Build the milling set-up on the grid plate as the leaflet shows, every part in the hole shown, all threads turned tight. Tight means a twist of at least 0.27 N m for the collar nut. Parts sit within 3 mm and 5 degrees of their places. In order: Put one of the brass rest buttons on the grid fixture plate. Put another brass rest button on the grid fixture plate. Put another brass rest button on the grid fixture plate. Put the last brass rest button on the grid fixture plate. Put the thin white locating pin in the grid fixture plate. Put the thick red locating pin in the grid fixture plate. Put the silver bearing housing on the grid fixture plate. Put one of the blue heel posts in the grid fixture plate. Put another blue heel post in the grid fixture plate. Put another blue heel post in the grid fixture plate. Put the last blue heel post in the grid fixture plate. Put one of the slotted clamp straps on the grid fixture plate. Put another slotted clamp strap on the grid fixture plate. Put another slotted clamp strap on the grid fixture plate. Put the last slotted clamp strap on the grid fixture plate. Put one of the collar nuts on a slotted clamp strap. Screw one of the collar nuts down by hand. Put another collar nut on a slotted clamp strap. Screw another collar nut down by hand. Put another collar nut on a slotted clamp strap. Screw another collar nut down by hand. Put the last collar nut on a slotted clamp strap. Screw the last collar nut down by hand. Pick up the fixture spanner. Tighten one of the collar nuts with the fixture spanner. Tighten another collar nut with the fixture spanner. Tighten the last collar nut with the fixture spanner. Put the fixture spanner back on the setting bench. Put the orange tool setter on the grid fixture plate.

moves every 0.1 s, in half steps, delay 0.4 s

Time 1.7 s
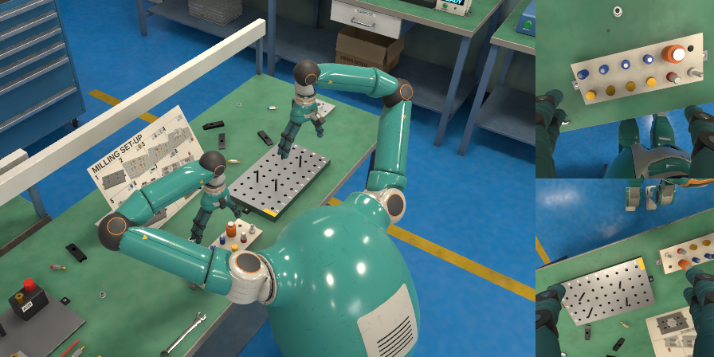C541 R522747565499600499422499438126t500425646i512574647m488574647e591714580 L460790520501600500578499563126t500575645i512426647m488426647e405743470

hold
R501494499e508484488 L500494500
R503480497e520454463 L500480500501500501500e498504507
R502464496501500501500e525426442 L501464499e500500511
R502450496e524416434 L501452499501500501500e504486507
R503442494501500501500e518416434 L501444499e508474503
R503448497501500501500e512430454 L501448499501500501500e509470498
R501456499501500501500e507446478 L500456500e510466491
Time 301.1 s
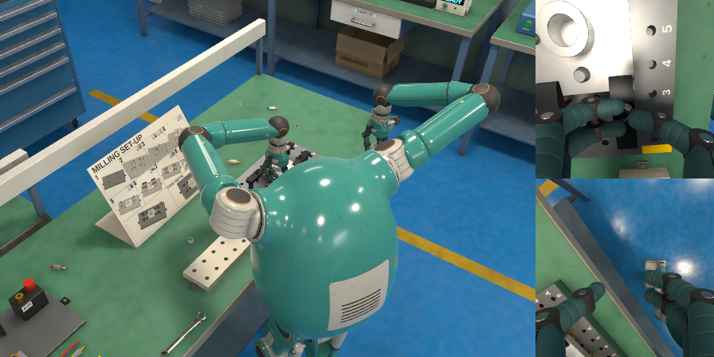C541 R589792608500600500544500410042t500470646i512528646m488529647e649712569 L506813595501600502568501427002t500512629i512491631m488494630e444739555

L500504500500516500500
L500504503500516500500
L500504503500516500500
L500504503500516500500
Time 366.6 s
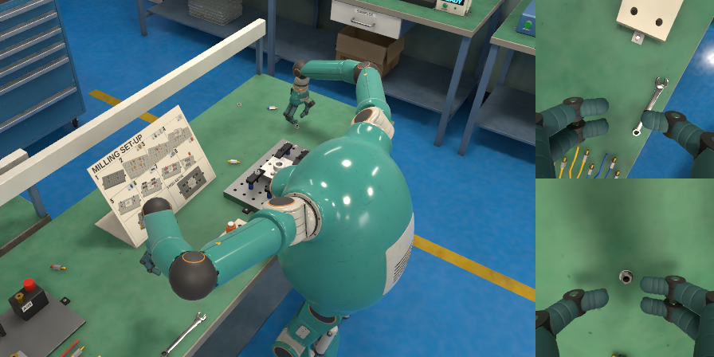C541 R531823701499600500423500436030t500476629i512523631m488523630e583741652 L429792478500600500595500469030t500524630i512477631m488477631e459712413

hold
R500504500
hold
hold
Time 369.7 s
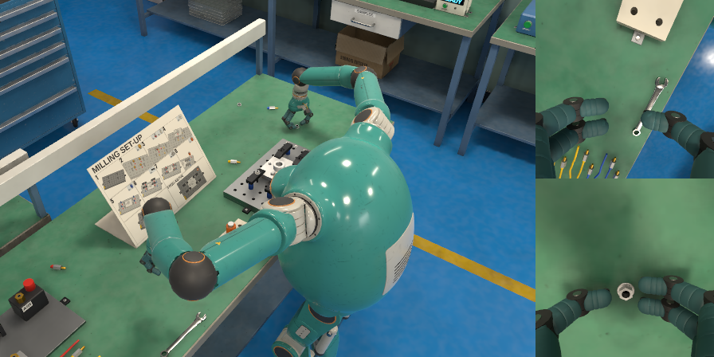C541 R531831700500600500410500457023t500480629i512520630m488519630e581745652 L429792478500600500595500469030t500524630i512477631m488477631e459712413

Rt500504500i500495500m500495500
Rt500504500i500495500m500495500
Rt500504500i500495500m500495500
Rt500504500i500495500m500495500
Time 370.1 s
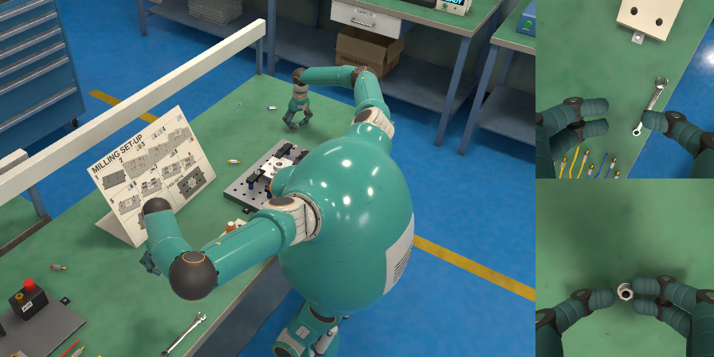C541 R531831700500600500410500457014t500483629i512514630m488514631e581745652 L429792478500600500595500469030t500524630i512477631m488477631e459712413

Rt500504500i500495500m500496500
R500502500t500500499i500500499m500500499
Rt500502498i500498498m500498498
Rt500503497
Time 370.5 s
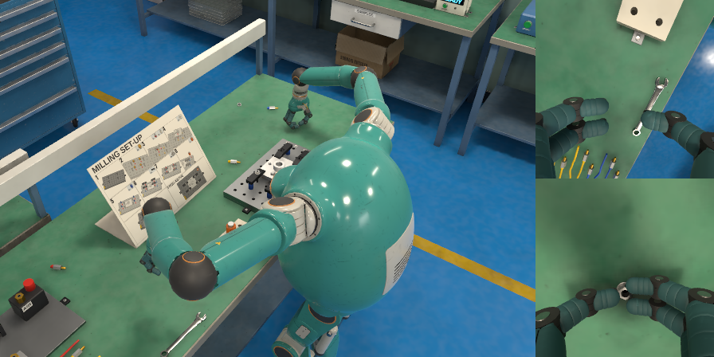C541 R531831700500600500410500457004t500487630i512509631m488508631e581745652 L429792478500600500595500469030t500524630i512477631m488477631e459712413

Ri500497499m500497499
R500502500
hold
hold
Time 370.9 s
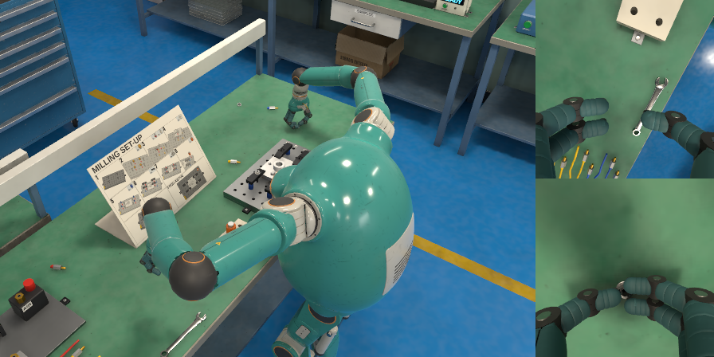C541 R531831700500600500410500457002t500488630i512507631m488507631e581745652 L429792478500600500595500469030t500524630i512477631m488477631e459712413

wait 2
R500494500
R500484500
R501468502
R500452500
R499426496
R500408494500494500500
R496414478500472500500
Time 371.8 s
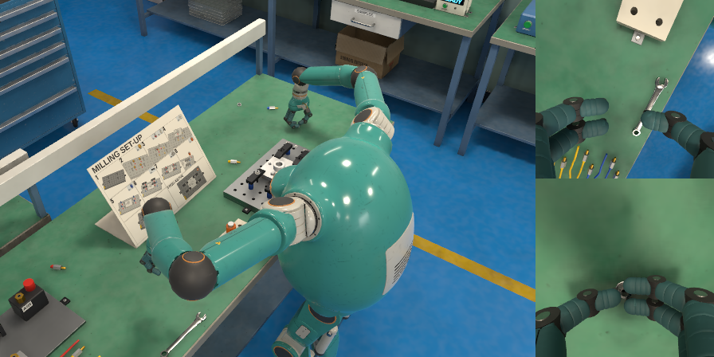C541 R531829700500600500410500457002t500488629i512507631m488506631e581745652 L429793478500600500595500469030t500524630i512477631m488477631e459712413

R488432460500452500500
R486460452500442500500
R486482450501436498500
R485496448501434498500e512486497
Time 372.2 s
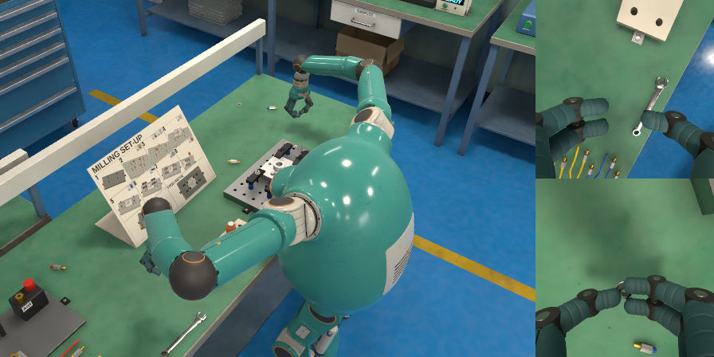C541 R531814700500600500411500455002t500488629i512507631m488506631e585737652 L429792478500600500595500469030t500524630i512477631m488477631e459712413

R485500448500436500500e510486497
R483500447500436500500
R485500448501436498500
R485502448499436498500
